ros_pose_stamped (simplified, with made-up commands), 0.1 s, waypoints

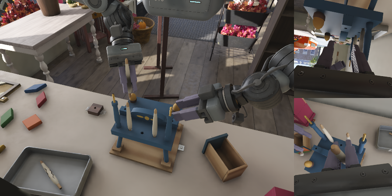R 465 -41 250, 66 40 -63, 52 -85 0, 15. L 451 103 197, 0 -82 -57, 100 0 0, 40. Base. Camera 830 139 587, -69 -25 -68, -33 94 -1
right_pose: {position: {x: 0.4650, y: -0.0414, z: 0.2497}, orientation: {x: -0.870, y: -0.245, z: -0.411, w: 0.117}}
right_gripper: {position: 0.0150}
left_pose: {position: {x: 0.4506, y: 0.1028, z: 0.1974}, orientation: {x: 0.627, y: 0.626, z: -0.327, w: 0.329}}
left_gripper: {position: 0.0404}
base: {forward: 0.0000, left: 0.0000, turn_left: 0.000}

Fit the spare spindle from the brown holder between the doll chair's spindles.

right_pose: {position: {x: 0.4754, y: -0.0139, z: 0.2589}, orientation: {x: -0.891, y: -0.169, z: -0.412, w: 0.090}}
right_gripper: {position: 0.0000}
left_pose: {position: {x: 0.4510, y: 0.1027, z: 0.1971}, orientation: {x: 0.625, y: 0.628, z: -0.325, w: 0.330}}
base: {forward: 0.0000, left: 0.0001, turn_left: 0.000}
